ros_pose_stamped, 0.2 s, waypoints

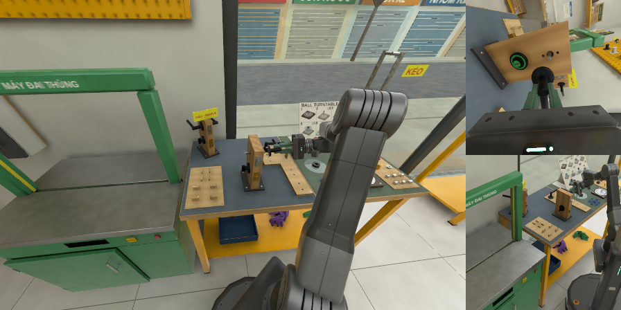R 445 362 163, -64 74 -19, -2 23 97, 19. Base. Head 47 38. Camera -109 65 589, 54 58 -61, 73 -68 0
pose: {position: {x: 0.4445, y: 0.3620, z: 0.1635}, orientation: {x: 0.218, y: -0.741, z: -0.579, w: 0.261}}
gripper: {position: 0.0186}
base: {forward: 0.0000, left: 0.0000, turn_left: 0.000}
head: {pan: 0.822, tilt: 0.659}

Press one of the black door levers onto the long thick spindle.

pose: {position: {x: 0.4232, y: 0.3517, z: 0.1750}, orientation: {x: 0.259, y: -0.678, z: -0.633, w: 0.269}}
gripper: {position: 0.0004}
base: {forward: -0.0001, left: 0.0002, turn_left: 0.000}
